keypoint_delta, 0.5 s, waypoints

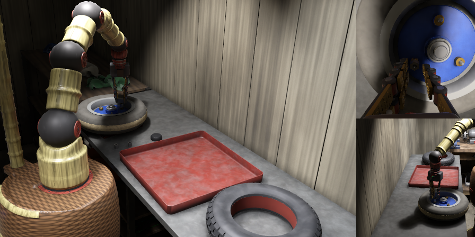R -266 719 1782, 0 100 0, -98 0 -19, 27. Base. Camera 849, 1 42 91, 100 -3 0

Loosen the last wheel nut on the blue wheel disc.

R503520497501499500501499500
